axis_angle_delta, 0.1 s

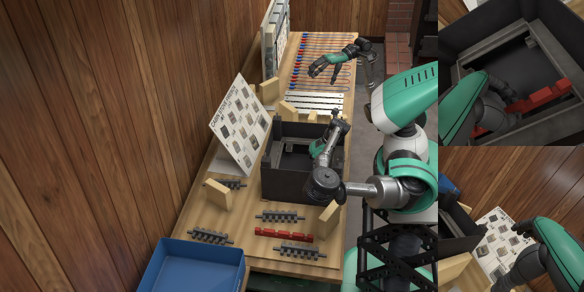R 362 -362 314, 47 33 -82, 68 46 57, 96, tips 15 -12 123, 21 106 124, 4 106 125, -13 107 122, -28 104 102. L 329 -54 132, -24 -21 -95, -97 -3 26, 10, tips 16 -31 124, 24 -57 125, 9 -57 125, -10 -43 56, -22 -42 51. Base. Camera 258 1339 1360, 26 -73 -63, -96 -25 -11

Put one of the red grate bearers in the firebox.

right position: -0.1 0.0 0.0; thumb: 0.0 0.0 0.0; index: 0.0 0.0 0.0
left position: 0.0 0.1 -1.0; rotation: -0.24 -0.82 0.52 0.1; gripper: 0.0; thumb: 0.3 -2.6 -1.0; index: -0.3 1.3 -0.6; middle: -0.3 1.4 -0.8; ring: 0.0 0.0 0.0; little: 0.0 0.0 0.0
base: 0.0 0.0 0.0
